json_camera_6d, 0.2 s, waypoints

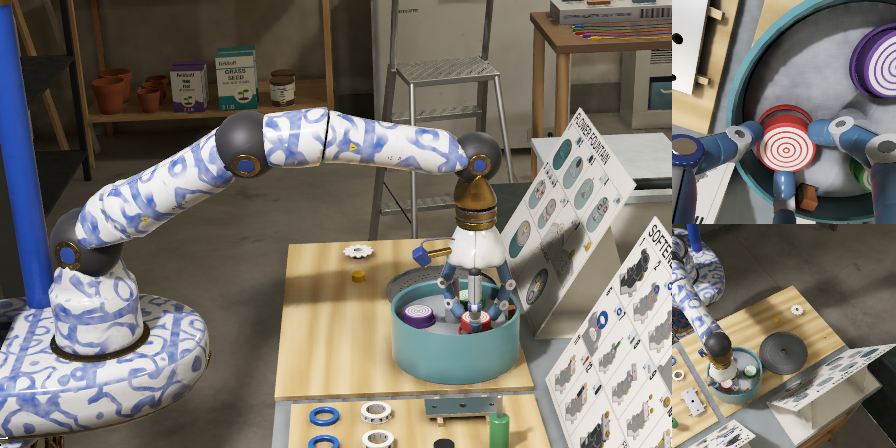R 212 137 1696, 5 93 38, 15 -38 91, 39, tips 0 -26 147, 25 14 146, -24 14 147. Base. Camera 879, -5 -92 -38
{"arm": {"position": [0.212, 0.137, 1.696], "rotation": [-0.987, -0.013, 0.160, 0.153, -0.379, 0.913], "gripper": 0.039, "thumb": [0.000, -0.026, 0.147], "index": [0.025, 0.014, 0.146], "middle": [-0.024, 0.014, 0.147]}, "base": [0.000, 0.000, 0.000]}

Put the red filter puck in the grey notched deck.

{"arm": {"position": [0.213, 0.143, 1.699], "rotation": [-0.987, -0.013, 0.160, 0.153, -0.379, 0.913], "gripper": 0.023, "thumb": [0.000, -0.016, 0.143], "index": [0.016, 0.008, 0.142], "middle": [-0.013, 0.006, 0.143]}, "base": [0.000, 0.000, 0.000]}
